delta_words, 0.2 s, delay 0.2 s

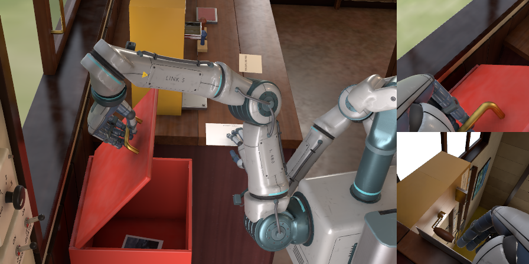R 151 1042 1240, -39 36 85, -15 -93 32, 40, tips 15 23 121, 21 75 123, 4 81 123, -12 82 120, -28 83 106. L -111 739 910, 55 82 14, 82 -50 -28, 0, tips 17 -37 119, 22 -51 120, 5 -43 121, -12 -48 120, -27 -50 106. Camera 1038, 3 63 78, 100 -5 0

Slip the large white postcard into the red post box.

R right 2 tipaway 0 open 10t500492501i500505500m500500500r500500500l500500500 L right 2 up 4 tipaway 0t501467479i496528484m501510494r500499500l500499500
